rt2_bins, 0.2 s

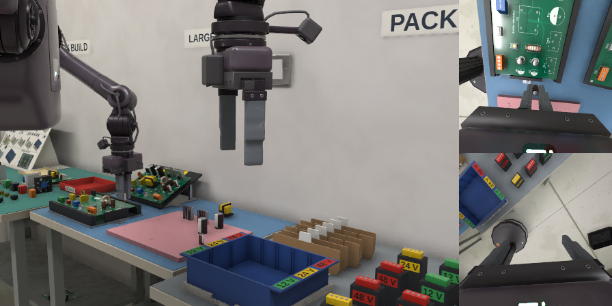R 388 -424 322, 0 0 -100, 0 -100 0, 110. L 267 412 65, 1 0 -100, 83 56 0, 12. Base. Camera 230 -999 409, 24 96 -16, 97 -24 0

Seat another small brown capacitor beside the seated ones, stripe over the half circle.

0 128 128 128 128 128 128 0 117 138 118 128 128 152 239 128 128 128
